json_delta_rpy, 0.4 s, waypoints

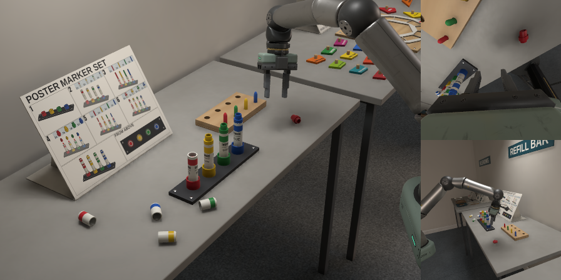R 464 -384 912, 2 32 -95, -95 -30 -12, 45. Base. Camera 529 1259 1712, 7 -86 -51, -100 -7 -1

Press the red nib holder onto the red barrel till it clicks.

{"arm": {"position": {"x": -55.9, "y": -75.1, "z": -63.3}, "rotation": {"roll": -8.9, "pitch": 3.7, "yaw": 13.8}}, "base": {"forward": -0.1, "left": -0.1, "turn_left": 0.0}}
